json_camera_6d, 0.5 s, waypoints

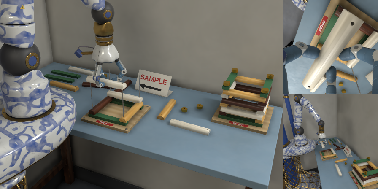R -124 -40 1174, 0 89 46, 44 -42 79, 33, tips 0 -28 133, 19 12 132, -19 12 132. Base. Camera 1463, 0 -89 -46
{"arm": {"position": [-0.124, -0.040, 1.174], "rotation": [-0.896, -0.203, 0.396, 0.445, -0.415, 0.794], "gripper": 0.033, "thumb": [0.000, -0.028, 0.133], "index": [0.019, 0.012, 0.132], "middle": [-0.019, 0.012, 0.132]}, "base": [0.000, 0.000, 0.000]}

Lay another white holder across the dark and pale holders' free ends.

{"arm": {"position": [-0.124, 0.008, 1.200], "rotation": [-0.896, -0.201, 0.397, 0.445, -0.415, 0.794], "gripper": 0.019, "thumb": [0.000, -0.022, 0.131], "index": [0.019, 0.007, 0.131], "middle": [-0.019, 0.009, 0.131]}, "base": [0.000, 0.000, 0.000]}
